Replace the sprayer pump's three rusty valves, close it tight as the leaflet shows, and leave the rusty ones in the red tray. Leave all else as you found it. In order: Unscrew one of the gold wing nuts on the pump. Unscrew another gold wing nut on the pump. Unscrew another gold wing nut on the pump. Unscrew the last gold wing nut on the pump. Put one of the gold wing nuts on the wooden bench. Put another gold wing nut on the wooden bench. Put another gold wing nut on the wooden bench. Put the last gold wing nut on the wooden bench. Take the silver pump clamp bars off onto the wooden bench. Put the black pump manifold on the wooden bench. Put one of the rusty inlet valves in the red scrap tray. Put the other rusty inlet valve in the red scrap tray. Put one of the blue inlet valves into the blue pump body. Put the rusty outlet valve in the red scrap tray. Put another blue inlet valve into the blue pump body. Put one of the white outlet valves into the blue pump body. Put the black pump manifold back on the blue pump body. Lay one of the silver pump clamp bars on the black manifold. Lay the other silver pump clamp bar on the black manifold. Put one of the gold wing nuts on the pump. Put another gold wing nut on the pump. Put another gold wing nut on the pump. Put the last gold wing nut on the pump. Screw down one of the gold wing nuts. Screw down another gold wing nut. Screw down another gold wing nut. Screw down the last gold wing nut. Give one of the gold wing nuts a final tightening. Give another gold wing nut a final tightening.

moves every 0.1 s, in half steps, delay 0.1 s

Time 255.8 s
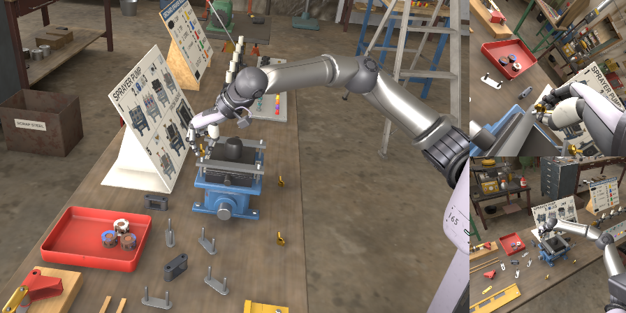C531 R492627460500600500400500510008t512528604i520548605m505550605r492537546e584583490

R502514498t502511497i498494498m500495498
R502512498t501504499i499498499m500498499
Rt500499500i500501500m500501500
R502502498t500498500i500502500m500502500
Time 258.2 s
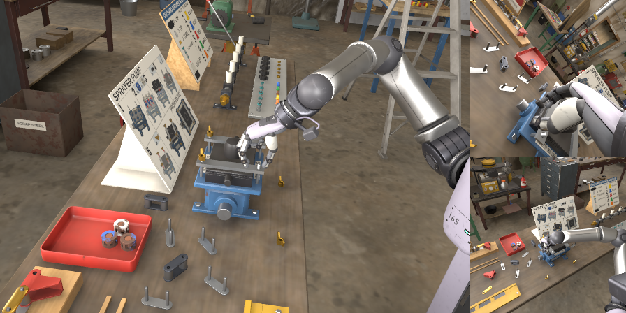C531 R525622442499600500400499510027t513519604i520559605m505559605r492534555e598572498

R590536452e514482491
R560566467e499496488
R533594481e483508487
R514614491e469518485
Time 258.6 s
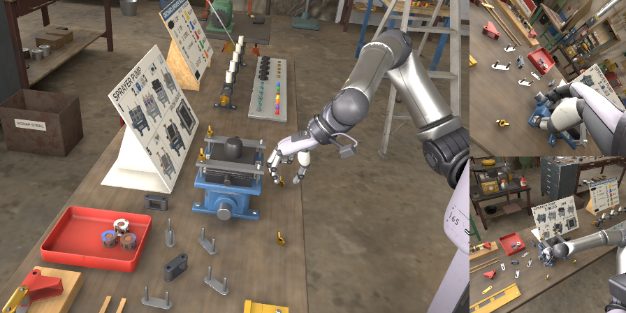C531 R540626434499600500401499510027t513519604i520559605m505559605r492534555e601568497

R506624496e461524482
R504624496e455528478
R504622498e453532476
R504602498e459530478
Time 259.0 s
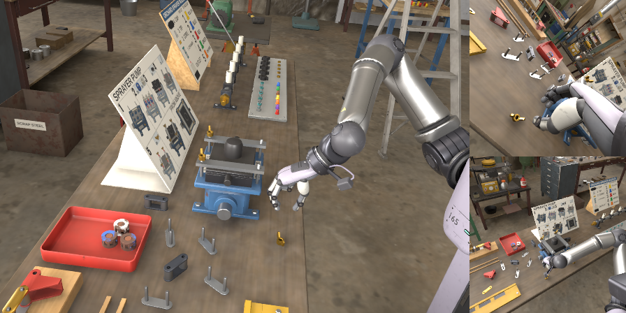C531 R541644433500600500401500510027t513519604i520559605m505559605r492534555e595571494

R502570498
hold
R502514498
hold
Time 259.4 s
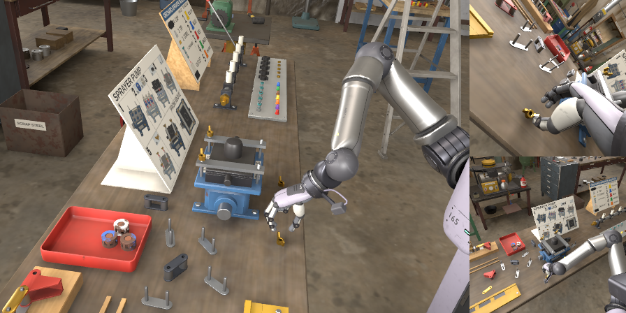C531 R542657433500600500401500510027t513519604i520559605m505559605r492534555e590575491

hold
hold
R500516498502492500500
R500534498502486500500
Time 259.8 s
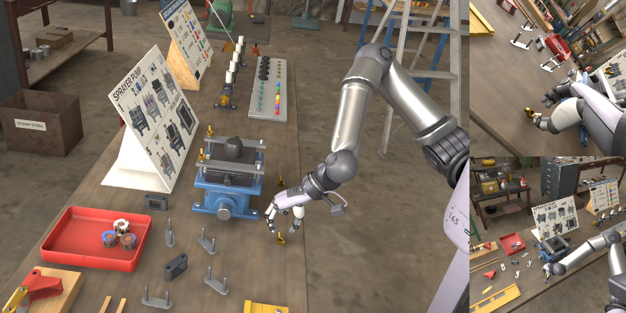C531 R542658433500600500400500510027t513519604i520559605m505559605r492534555e590575491

R500546498500486500500
R500546498t500504500i500496500m500497500
R502534498i500495500m500496500
R502520498t500504500i500495500m500496500
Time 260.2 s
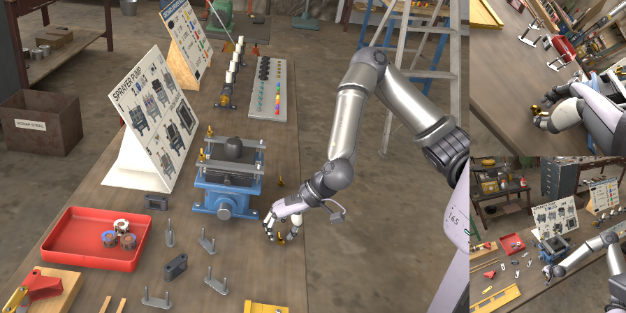C531 R542665433500600500400500503024t513521604i520558605m505557605r492534555e588578491

Rt500504500i500495500m500496500
Ri500495500m500496500
Rt500503500i500495500m500496500
Rt500503500i500495500m500496500
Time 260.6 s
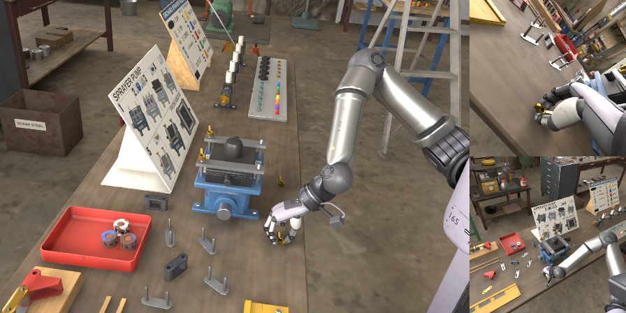C531 R542667433500600500400500503014t513525604i520551605m505552605r492534555e587579490

Rt500504500i500494500m500496500
Rt500499500i499499500m500498500
R502500498t500506499i499497499m500498499
Rt501513496i498495497m500496497r500500498
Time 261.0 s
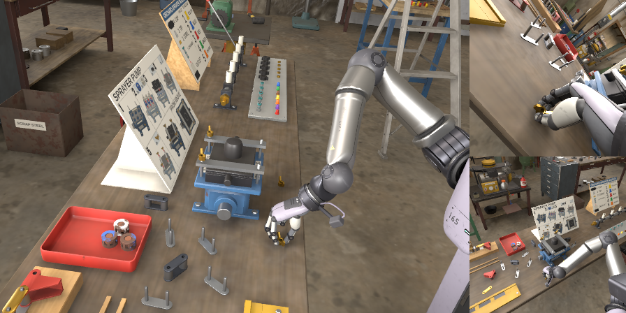C531 R542667433500600500400500503012t513525605i520548606m505550605r492534555e587579490

Rt502518494i498492497m500494497
Rm500494497r500500498
Rt502516494i498491497m500492497r500500498
Rr500500498
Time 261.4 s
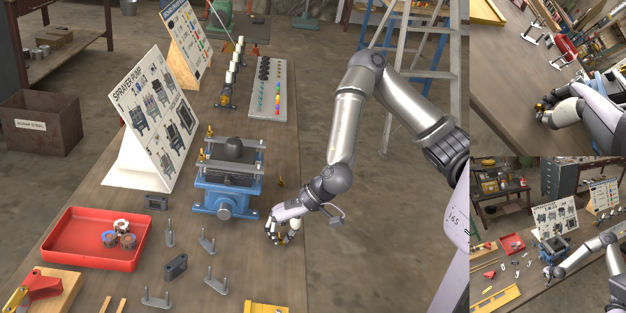C531 R542667433500600500400500503009t513528604i520548606m505550605r492534553e587579490

Rr500500498
Rr500500498
hold
Rr500500498
hold
hold
Rr500501498
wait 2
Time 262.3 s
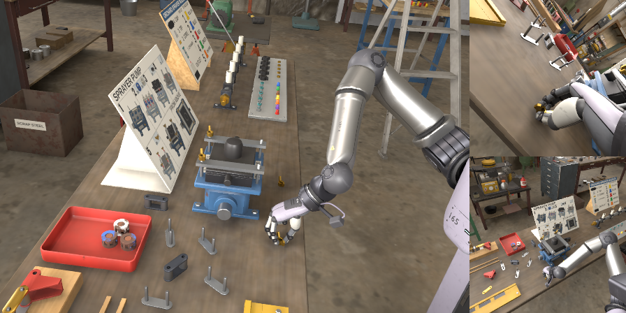C531 R542667433500600500400500503008t513528604i520548606m506550605r492535548e587579490

R502458498
R500416498r500501499e537468520
R500378498e551458528
R502364498e555458531
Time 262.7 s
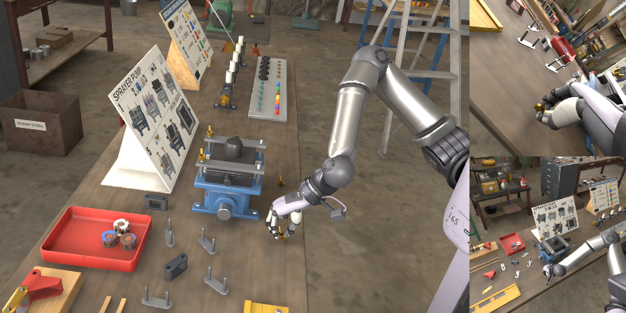C531 R541660433500600500400500503008t513528604i520548606m506550605r492536547e589577491

R504360498e555462527
R502360498e551466522
R502362500e547472520
R496368506e539480518
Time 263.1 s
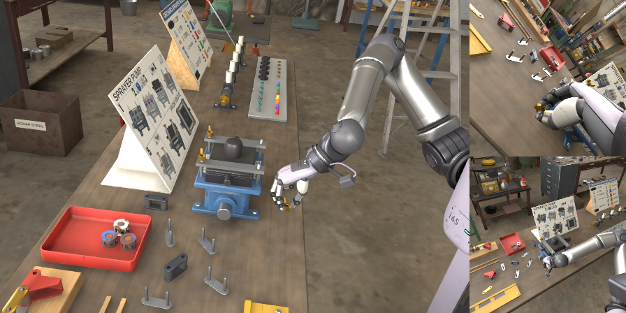C531 R541639433500600500400500503008t513528604i520548606m506550605r492536547e597571496

R481396531502502500500e529494527
R461428560502504500500
R442460589500508500500
R429482607500510500500
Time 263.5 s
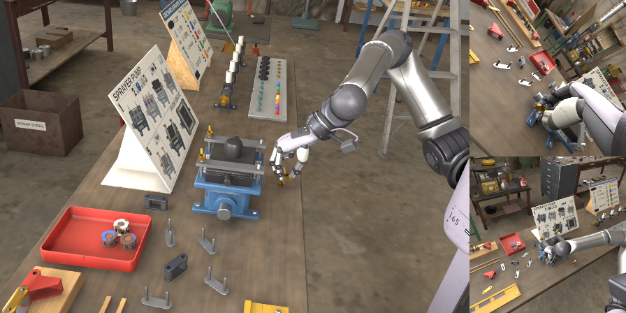C531 R538623438500600500400500504008t513528604i520548606m506550605r492536547e602569500

R433504605500510500500
R444518588e496536536
R463528556e495530526
R481528529e493522516
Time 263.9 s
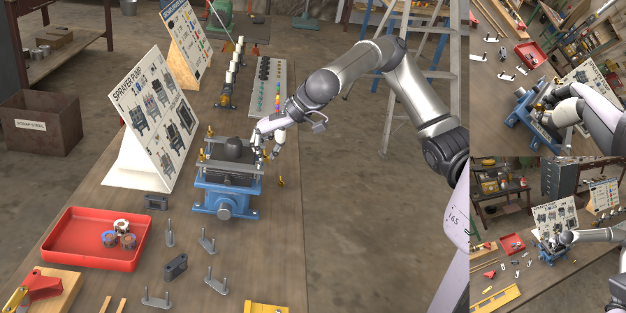C531 R528623454500600500400500509008t513528604i520548606m506550605r492536547e603574507

R493520512
hold
hold
hold
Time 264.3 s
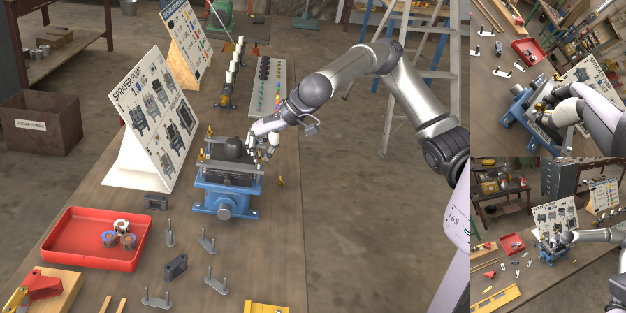C531 R526626456500600500400500509008t513528604i520548606m506550605r492536547e603576509

R500500498500502500500
hold
hold
hold
R504504498
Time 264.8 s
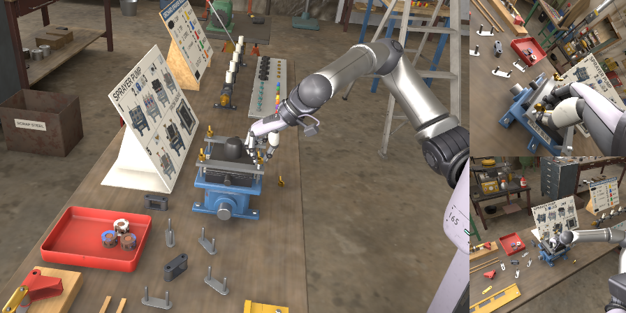C531 R526627456500600500401500510008t513528604i520548606m506550605r492536547e602576508

R504508498
R504512498
R502514498t501511496i499493497m499493497
R502512498t500504499i500498499m500498499
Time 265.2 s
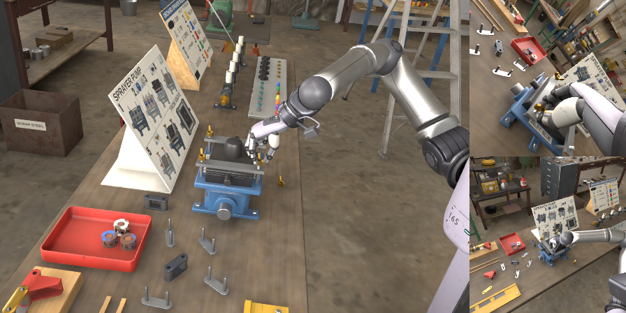C531 R526628456500600500401500510008t513528604i520548606m506550605r492536547e602577509

Rt500499500i500501500m500501500
R502504498t500498500i499502500m501502500
Rt500497500i500503500m500503500
Rt500496500i500504500m500504500
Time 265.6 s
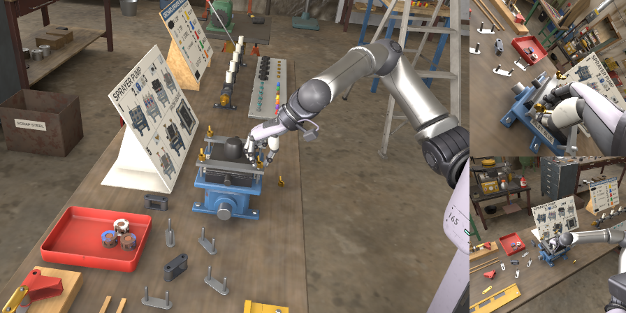C531 R526629456500600500401500510013t513526604i520551606m506552605r492536547e602577509

Rt500494500i500510500m500508500r500499504
hold
Ri500505499m500504500r500500505
R502494498r500499505
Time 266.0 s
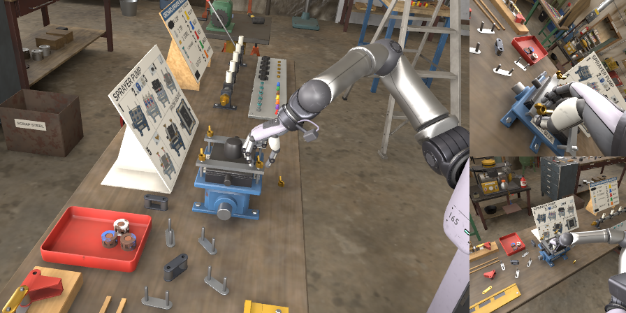C531 R526630456500600500401500510026t513521604i520560606m506559605r492535550e602577509

R502470500i500499500
R508448506r500499503
R524446533e528518537
R543460566e537560574
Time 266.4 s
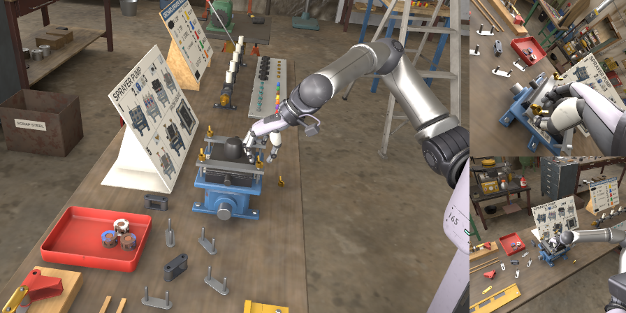C531 R527625457500600500401500510027t512520604i520559605m506559605r492534555e603576509

R560480599e545608602
R569490615500498500500e549640606
R574496622e552660594
R576500622e555662575
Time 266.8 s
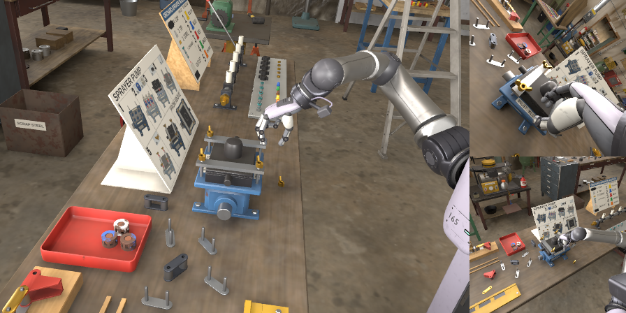C531 R535622472500600500400500509027t513520604i520559605m506559605r492534555e609589522

R569516613
R560536597
R541570566e551606522
R522598535e549588514
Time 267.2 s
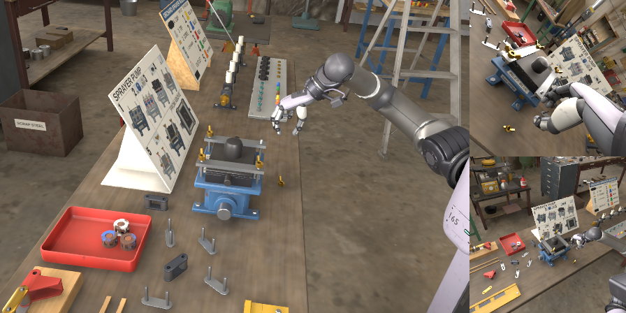C531 R546624489499600499400499509027t513520604i520559605m506559605r492534555e618613532

R509620514e546572508
R504630504502502500500
R502632500
R502628498
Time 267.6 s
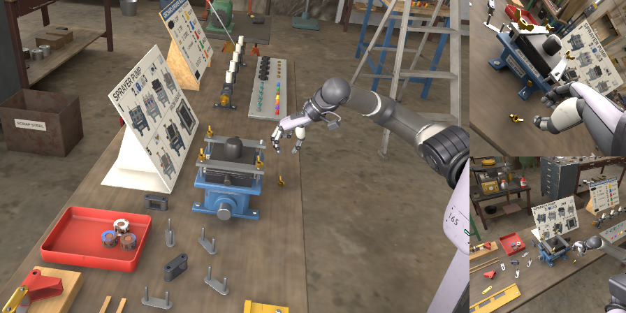C531 R547643492500600500400500510027t513520604i520559605m506559605r492534555e625625534

R502596498
R502560498
hold
hold
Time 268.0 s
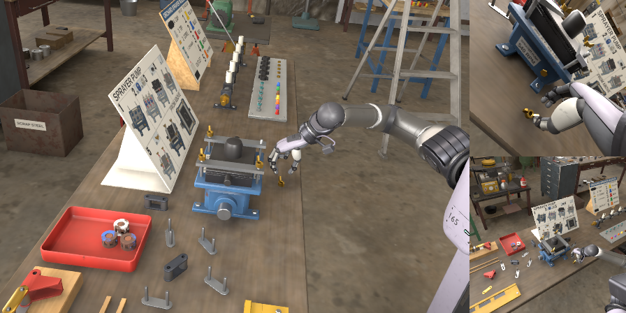C531 R548657492500600500400500510027t513520604i520559605m506559605r492534555e630631534

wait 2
R500500498
hold
R500502498
R500516498500498500500
R500534498500496500500
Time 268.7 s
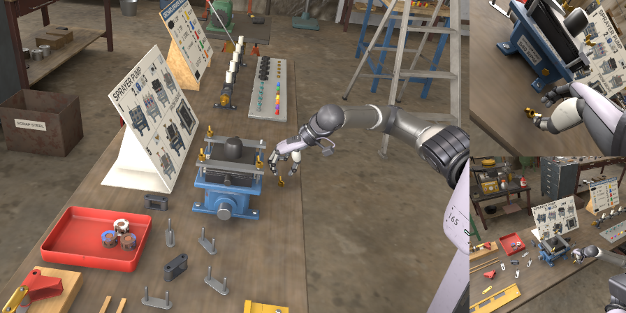C531 R548658492500600500400500510027t513520604i520559605m506559605r492534555e630631534

R500546498
R500546498t500503500i500495500m500496500
R500534498t500504500m500495500
Ri500494500m500495500
